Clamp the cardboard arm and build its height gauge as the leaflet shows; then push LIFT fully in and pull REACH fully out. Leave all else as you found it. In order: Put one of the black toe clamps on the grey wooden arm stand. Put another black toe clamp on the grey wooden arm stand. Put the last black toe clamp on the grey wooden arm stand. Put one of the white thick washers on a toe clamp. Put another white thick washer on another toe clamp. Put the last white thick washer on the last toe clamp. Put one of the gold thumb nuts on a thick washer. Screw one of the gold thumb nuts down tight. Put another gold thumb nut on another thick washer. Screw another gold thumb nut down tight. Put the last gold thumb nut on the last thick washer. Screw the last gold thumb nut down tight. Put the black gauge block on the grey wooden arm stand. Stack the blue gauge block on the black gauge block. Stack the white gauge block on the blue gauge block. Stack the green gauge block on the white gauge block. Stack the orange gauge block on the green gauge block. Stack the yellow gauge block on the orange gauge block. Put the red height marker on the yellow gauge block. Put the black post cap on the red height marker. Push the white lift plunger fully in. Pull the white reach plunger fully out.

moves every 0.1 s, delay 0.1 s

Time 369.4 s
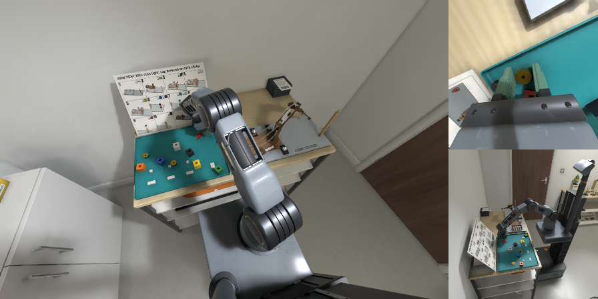C556 R479667390537593502504500400026e498574330

hold
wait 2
R501491500
R502481500
R507475499500503500500
R516476497500507500500
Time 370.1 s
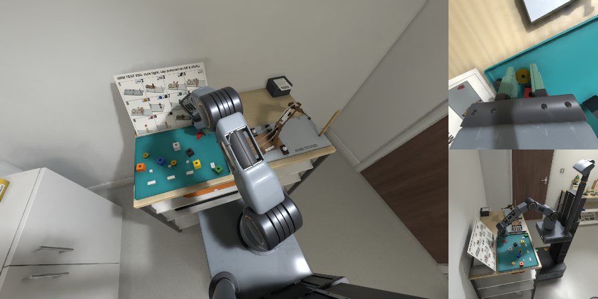C556 R479664390537593502504500400025e498572329

R530473497500511500500
R542469498500513500500
R551470499500513500500
R556475500500512500500
R560482502499510500500
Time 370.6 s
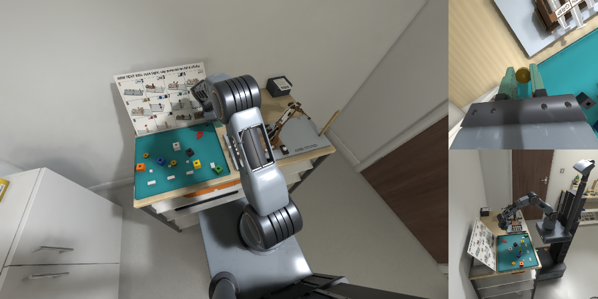C556 R497649389537593495485501401025e509561325

R562487503499509499500
R563493504500509499500
R563498503500509499500
R563504504500507500500
R561509504500505500500
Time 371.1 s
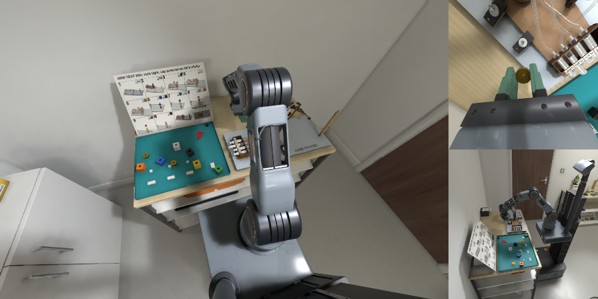C556 R532643392535593488467500406025e527556325

R557514503
R550518502
R537517500
R524513500
R511507500
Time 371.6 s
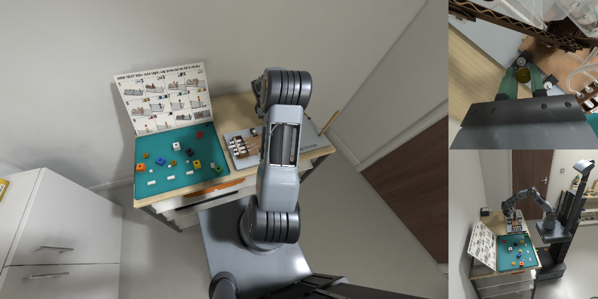C556 R556651393534593486463500407025e536559329

hold
hold
R499499500500501500500
hold
R500500500
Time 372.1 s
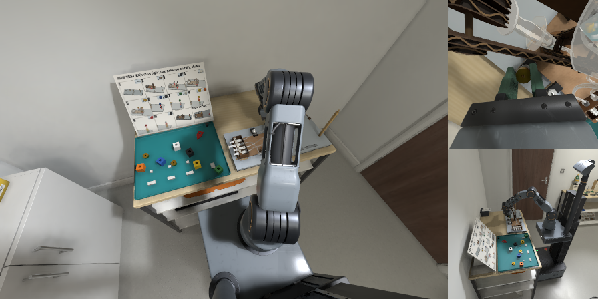C556 R559652393534593486463500407025e538560329

hold
R500502499
R500504499
R500505500
R500505500
R500505500
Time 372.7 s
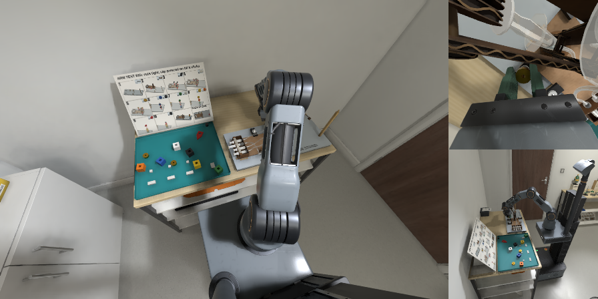C556 R559654393534593486463500407025e538561330

R500505500
R500506500
R500506500
R500505500
R500503500
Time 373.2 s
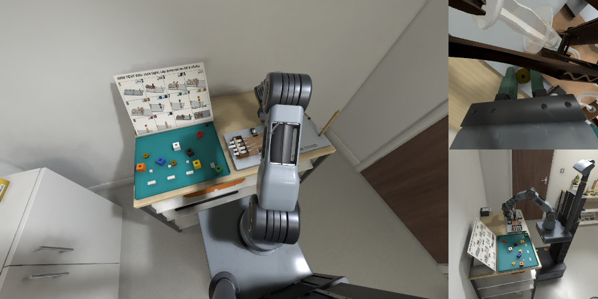C556 R559657393535593486463500407025e538562331

R500500500
hold
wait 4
R500500500500507500500
R500500500500515500500
R500500499500519500500
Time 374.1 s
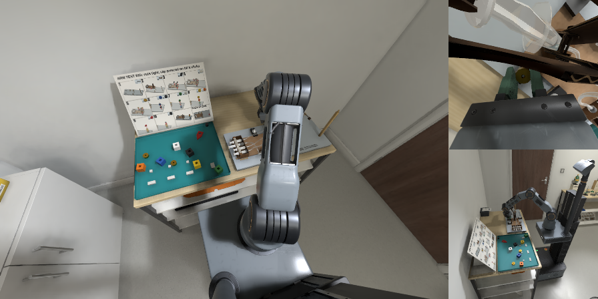C556 R559657393533593484457500410025e538564332

R500500499500520500500
R499500499500520499500
R499500499500519499500
R499500499500519500500
R500500499500518500514
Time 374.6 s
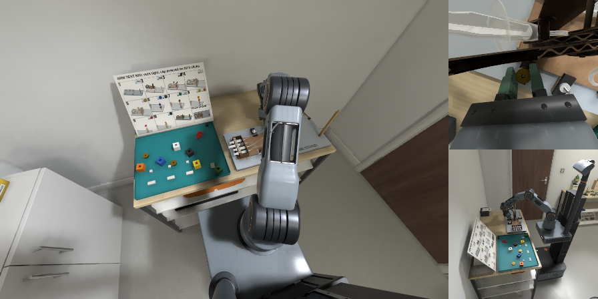C556 R559657393527593474430500428025e539567334

R500500499500512500505
hold
hold
R500500500
hold
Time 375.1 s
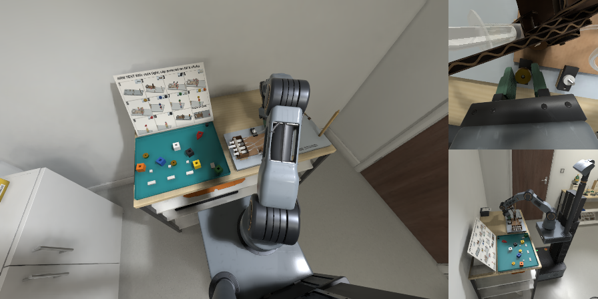C556 R559657393522593469419500442030e541568335

R498500502500498500500
R490502509500492500500
R486504512500487500500
R503504495500490500500
R521502474
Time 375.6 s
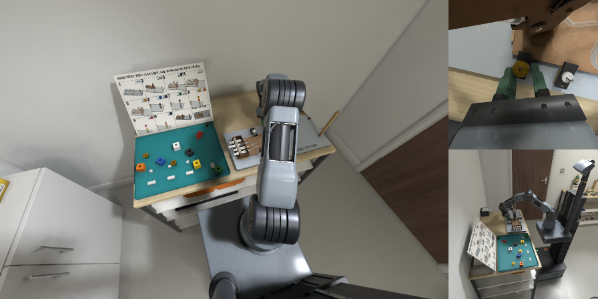C556 R556658396525593472425500434031e539570336

R524500477
R510500495
R488500518
R474500530
R476500524
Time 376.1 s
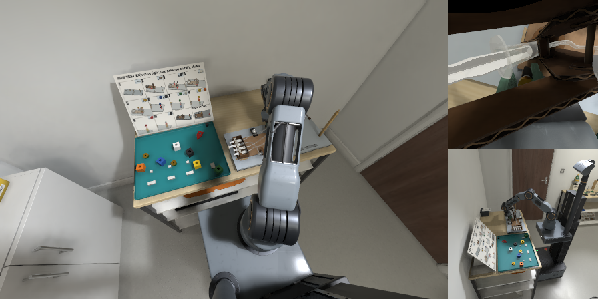C556 R559658394525593473427500431030e539570337

R490500505
R513500482
R527499469
R524500476500500500500
R509500496
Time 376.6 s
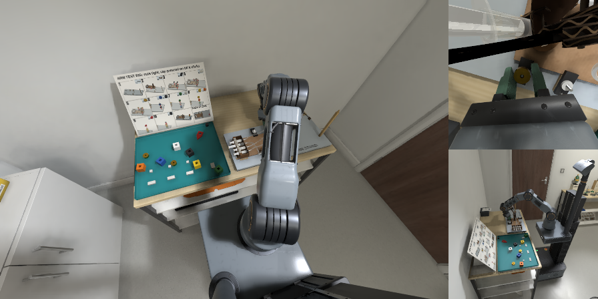C556 R562658390526593473427500431031e541565333

R488500519
R473500531
R476500523
R490500505
R512499482
